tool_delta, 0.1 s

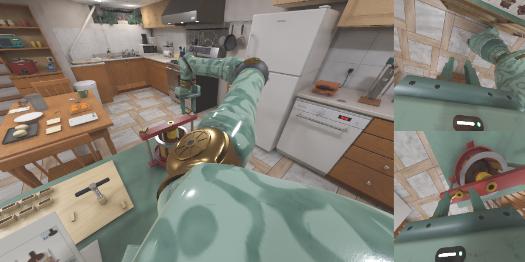R -43 317 634, -2 100 -2, -83 -3 -56, 44. L -345 245 -327, 0 100 0, 71 0 70, 26. Base. Head -86 35. Camera 595, 0 57 82, 100 0 0

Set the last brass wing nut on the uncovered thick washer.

R476467487501499500490 L500500500 B500500500
